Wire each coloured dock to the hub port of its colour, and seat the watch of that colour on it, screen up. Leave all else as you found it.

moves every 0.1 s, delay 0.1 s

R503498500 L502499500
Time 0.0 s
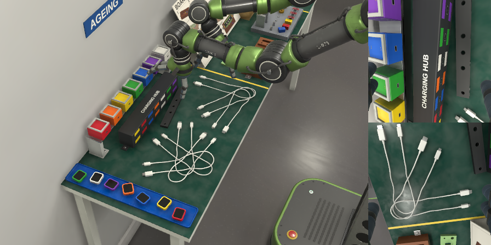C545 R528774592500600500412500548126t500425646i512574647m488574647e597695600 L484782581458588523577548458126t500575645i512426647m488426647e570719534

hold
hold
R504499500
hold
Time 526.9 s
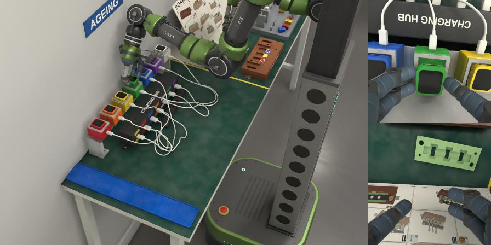C545 R549777678493600502471500404046t500468646i512531647m488531647e626726623 L452777584494600502457500410033t500526645i512476647m488476646e533728549

hold
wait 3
L501500498
hold
hold
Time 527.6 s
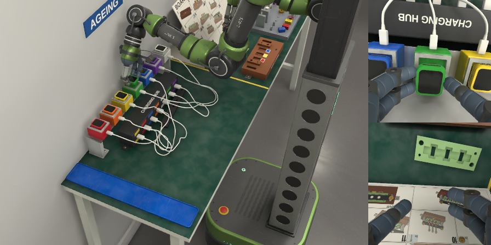C545 R549777678493600502471500404046t500468646i512531647m488531647e626726623 L452777583495600503457500410033t500526645i512476647m488476646e533728549

L500499499
hold
hold
L501503500499499500500
L501506500
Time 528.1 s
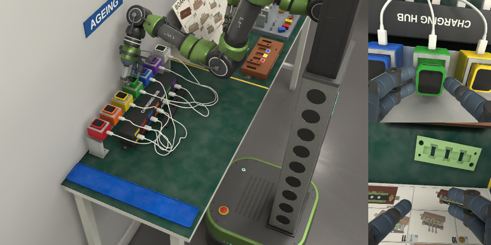C545 R549777678493600502471500404046t500468646i512531647m488531647e626726623 L452778583495600503457500410033t500526645i512476647m488476646e533728549

L501508500
L501508499
L501506499
L501504499t500496499i500503499m500503500
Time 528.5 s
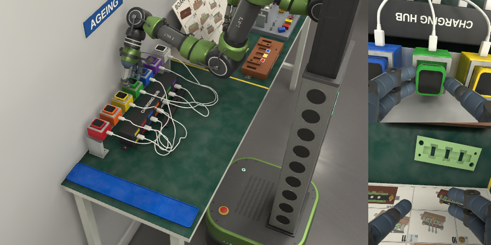C545 R549777678493600502471500404046t500468646i512531647m488531647e626726623 L452780583495600502458499409033t500526645i512476647m488476646e533728549

Lt500499500i500501500m500501500
Lt500501500i500499500m500499500
Lt500502500i500497501m500498500
L500501499t500503500i500497500m500496500
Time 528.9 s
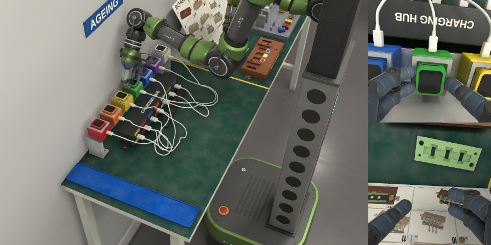C545 R549777678492600502471500404046t500468646i512531647m488531647e626727623 L452781583495600502458500409036t500527646i512475647m488474647e533728549

Lt500504500i500495500m500495500
Lt500504500i500493500
hold
Li500497500
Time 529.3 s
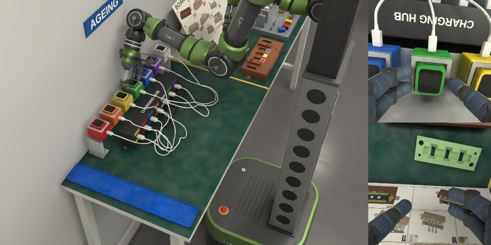C545 R549777678493600502471500404046t500468646i512531647m488531647e626727623 L452781583495600502458499409045t500531646i512469647m488470647e533728549

hold
Li500501500
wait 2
L504489497
L507479492t500496500i500504500m500504500
L514476482t500492500i500508500m500507500
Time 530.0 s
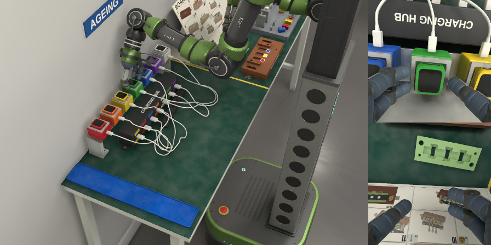C545 R549777678493600502471500404046t500468646i512531647m488531647e626726623 L453777582495600502458499409043t500530646i512470647m488471647e534728548

L521482471t500496499i500503499m500503499
L526492462499500499500t500497500i500503500m500503500
L528501457t500495500i500505500m500505500
L526509456499501499500t500496500i500504500m500504500
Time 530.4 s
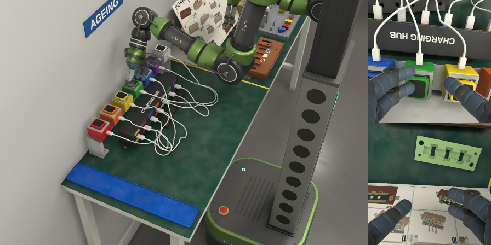C545 R549777678492600502471500404046t500468646i512531647m488531647e626726623 L460774572495600501458499409034t500526645i512475647m488475646e543730542

L525514458500501499500t500495500i500505500m500505500
L522515463i500502500m500502500
L519513469500500499500t500495499i500504499m500504499
L512509480t500499500i500501500m500501500
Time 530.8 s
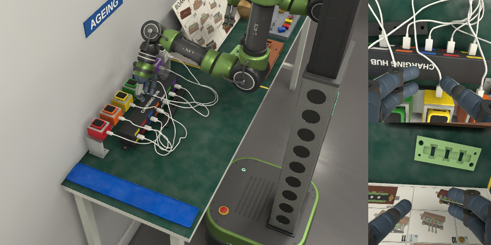C545 R549777678493600502471500404046t500468646i512531647m488531647e626727623 L467779559496600502457500410025t500521645i512479646m488479646e553731535

L507504489t500496499i500504499m500503499
Lt500502501i500500501m500500501
L501500499
hold
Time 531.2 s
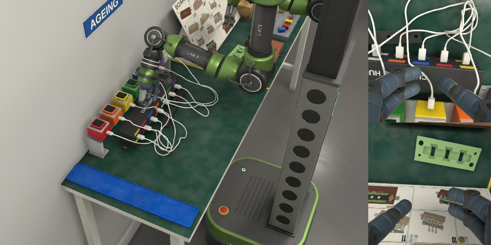C545 R549777678493600502471500404046t500468646i512531647m488531647e626727623 L469780556497600501457500410024t500521646i512480647m488480647e556731534

Lt500501500
hold
L502501499
L505509493501500502500
L509519488502500504500
L511528487502500505500
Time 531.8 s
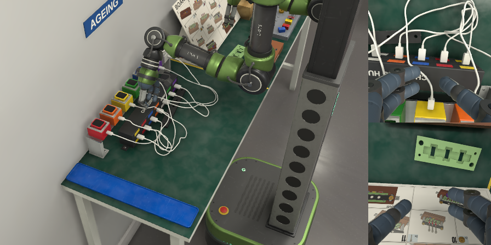C545 R549777678493600502471500404046t500468646i512531647m488531647e626727623 L469782555496600502457500410024t500521645i512480647m488480647e558731533

L510532490502500505500
L508533495
L505533499
L505529504
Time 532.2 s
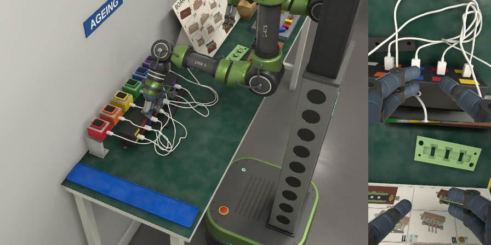C545 R550777678492600502471500404046t500468646i512531647m488531647e626727623 L472792552491600504457500410024t500521645i512480647m488480647e563730531

L505523508
L506516513
L507511515
L506509513
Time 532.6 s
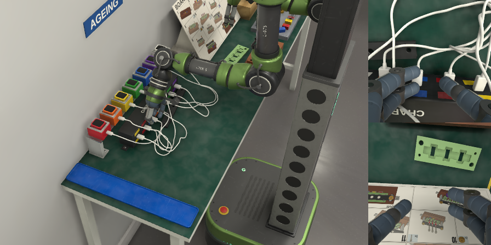C545 R549777678493600502471500404046t500468646i512531647m488531647e626727623 L473800555491600504457499410024t500521645i512480647m488480647e562731531

L504509508
L502507504
Lm500499500
hold
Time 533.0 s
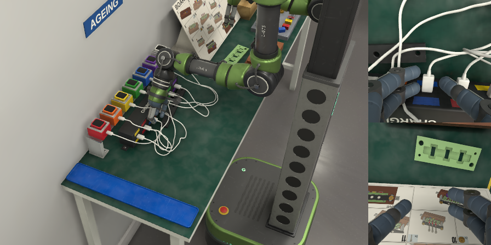C545 R549777678492600502471500404046t500468646i512531647m488531647e626727623 L475803558491600504457499410024t500521645i512480647m488481647e561731531

Lm500498500
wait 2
L500505500m500498500
L499509500t500496500i500505500m500503500
Lt500495500i500506500m500504500
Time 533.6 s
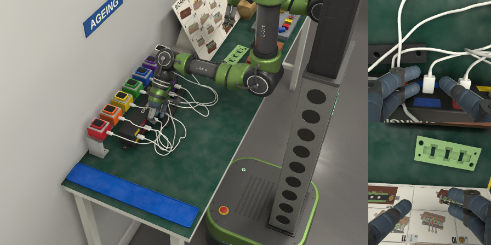C545 R549777678492600502471500404046t500468646i512531647m488531647e626727623 L474804558491600504457500410024t500521645i512480647m488480646e561731531

Lm500504500
Lt500495500i500506499m500504500
Lt500495500i500506499m500499500
Lt500495500i500506500
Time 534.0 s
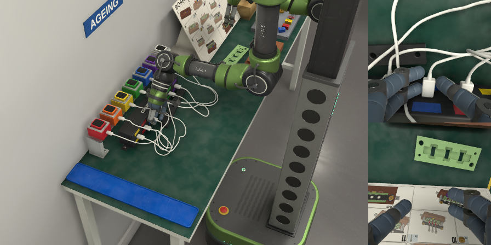C545 R549777678492600502471500404046t500468646i512531647m488531647e626727623 L474805558491600504457500410013t500516646i512487647m488485646e560731531

Lt500501500i500505500
Li500502500
Lt500493497i500504498m500504499
Lt500486495i500508496m500509498
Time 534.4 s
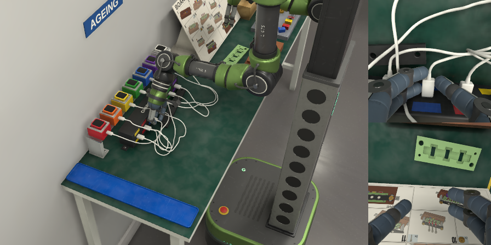C545 R549777678492600502471500404046t500468646i512531647m488531647e626727623 L474805558491600504457500410012t500516646i512490647m488483646e560731531

L500501500t500482493i500511495m500512496
L499500501
L497500502
L494499503
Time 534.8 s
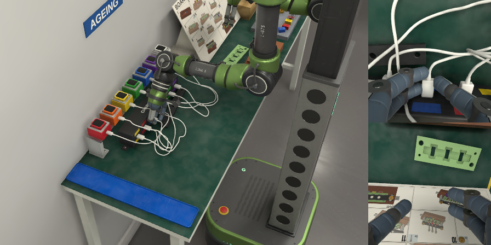C545 R549777678492600502471500404046t500468646i512531647m488531647e626727623 L474806558491600504457500410008t500513645i512490646m488485646e560731531

L492499504
L490498505
L488498506
hold
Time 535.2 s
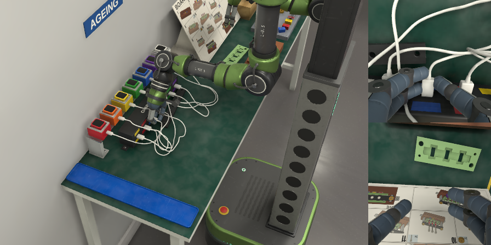C545 R550777678492600502471500404046t500468646i512531647m488531647e626727623 L474805558492600503457500410008t500513645i512490646m488485646e559731532

L489499506501500502500
L489499506
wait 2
L494499503
L498499501t500485493
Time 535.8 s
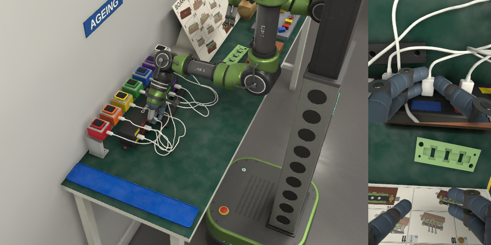C545 R550777678492600502471500404046t500468646i512531647m488531647e626727623 L474805558492600504457500410008t500513645i512491646m488485646e559731532

L499499500t500491495i500505497m500507497
L500499500t500501499i500496499m500500499
L501499500t500508500i500490500m500496500
L502498500t500509501i500490501m500495501
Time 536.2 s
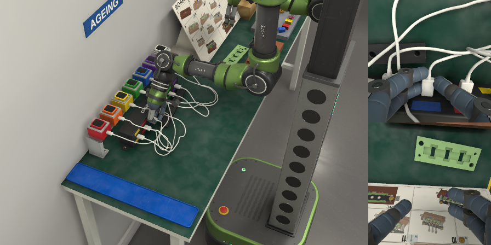C545 R549777678492600502471500404046t500468646i512531647m488531647e626727623 L474805558491600504457500410010t500514644i512489645m488484646e560731531

Lt500509501i500490501
Lt500504501i500496501m500496501
Lt500501500
Lt500499500m500497500
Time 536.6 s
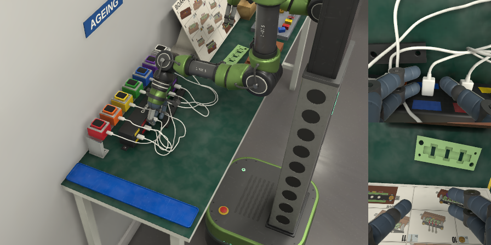C545 R549777678493600502471500404046t500468646i512531647m488531647e626727623 L474805558490599504457500410026t500522646i512479647m488480647e561731531

Li500501500
hold
L501496499
L502491499500501500500
L501487495m500499501
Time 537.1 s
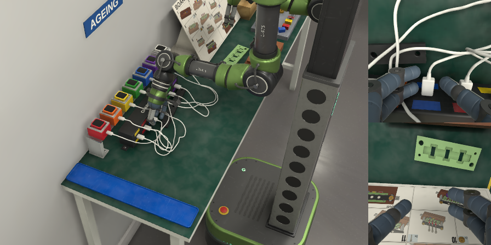C545 R549777678493600502471500404046t500468646i512531647m488531647e626727623 L474803558490599504457500410025t500521645i512480647m488478646e561731531

L498487490m500500501
L495490483m500502500
L491494478
L490498476
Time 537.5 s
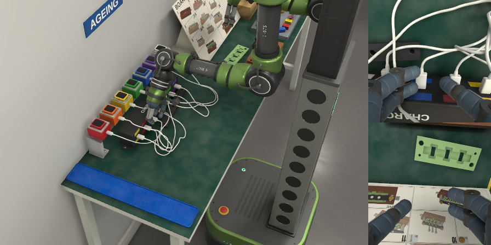C545 R549777678492600502471500404046t500468646i512531647m488531647e626727623 L473800554491599505456500410025t500521645i512480647m488479647e563730531

L490502477
L492505482
L494508489
L497508495
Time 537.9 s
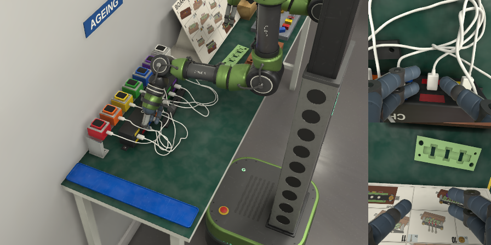C545 R549777678493600502471500404046t500468646i512531647m488531647e626727623 L469802547491599505456500410025t500521645i512480647m488480647e562731532

hold
L500502499
hold
hold
hold
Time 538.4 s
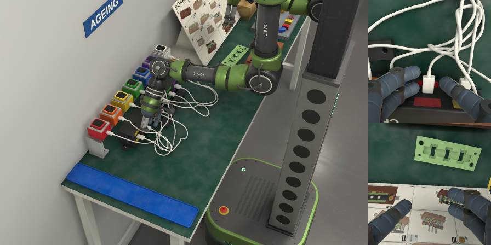C545 R549777678493600502471500404046t500468646i512531647m488531647e626727623 L469803547491599504456500410025t500521645i512480647m488480647e562731532

L500504500
L500508501t500496500i500505500m500505500
L500508501t500495500i500506500
Lt500495500m500505500
Lt500495500i500506500m500505500
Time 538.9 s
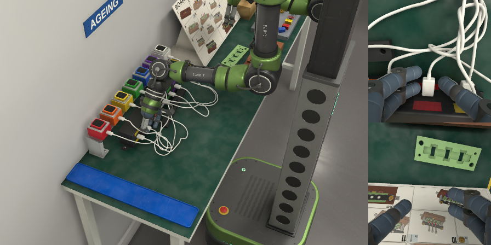C545 R549777678493600502471500404046t500468646i512531647m488531647e626727623 L469805547491599504456500410017t500518645i512484647m488483647e561731533

Lt500495500i500506500m500505500
Lt500495500i500506500m500501500
Lt500501500i500506500
Li500506499m500500499
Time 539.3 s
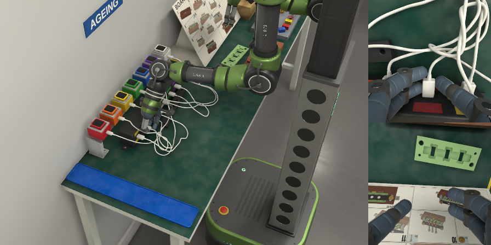C545 R549777678492600502471500404046t500468646i512531647m488531647e626727623 L469805547490599504456500410011t500515646i512489647m488485648e561731533

Lt500493498i500505498m500507498
Lt500486495i500508496m500511496
L500500500t500482492i500511494m500514495
L499499500
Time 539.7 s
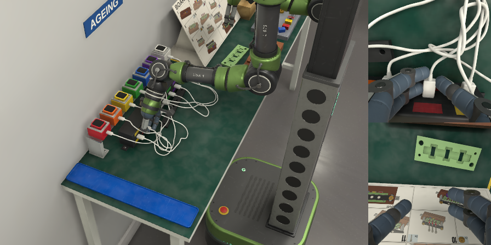C545 R549777678493600502471500404046t500468646i512531647m488531647e626727623 L469806547491599504456500410008t500514646i512491647m488486647e561731533

L497499501
L494498502
L492498504
L490498505
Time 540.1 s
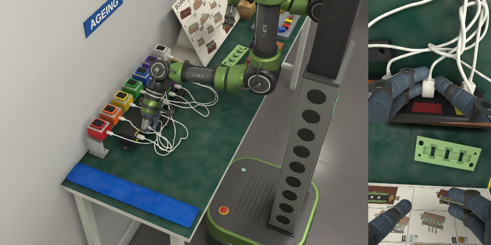C545 R550777678492600502471500404046t500468646i512531647m488531647e626727623 L468806547491600504456500410008t500513645i512491646m488486647e560731533

L488498506
hold
hold
hold
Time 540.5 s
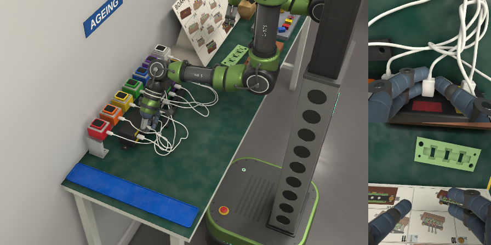C545 R550777678492600502471500404046t500468646i512531647m488531647e626727623 L468806547492600504456500410008t500513645i512491646m488486647e559731533

hold
L494499503
L498499501t500485494i500511495
L500499500t500490496i500506497m500509497
L500499500t500500499i500496499m500501499
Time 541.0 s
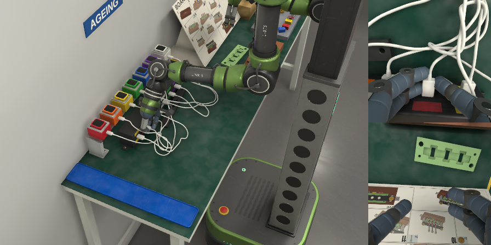C545 R550777678492600502471500404046t500468646i512531647m488531647e626727623 L468806547491600504456500410008t500513645i512491646m488486647e560731533

L501499500t500507500i500490500m500495499
L502498500t500508500i500489500m500494499
Lt500508501i500489501m500494500
Lt500504501i500495501m500497501
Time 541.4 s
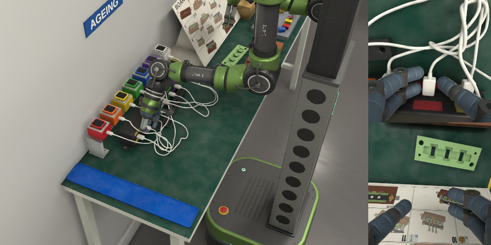C545 R549777678493600502471500404046t500468646i512531647m488531647e626727623 L468805547490599504456500410025t500521645i512480646m488480646e561731533

Lt500501500
Lt500499500i500501500
Lm500501500
hold
L502496500
L503489499500499500500
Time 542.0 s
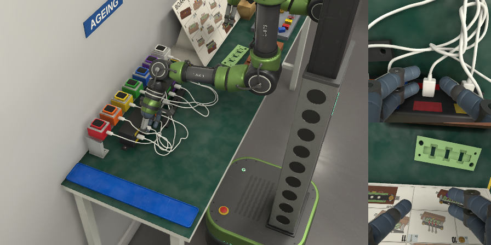C545 R549777678493600502471500404046t500468646i512531647m488531647e626727623 L469805547490599504456500410024t500521645i512480647m488480647e561731533

L505479501
L506469504
L508463510
L510461517
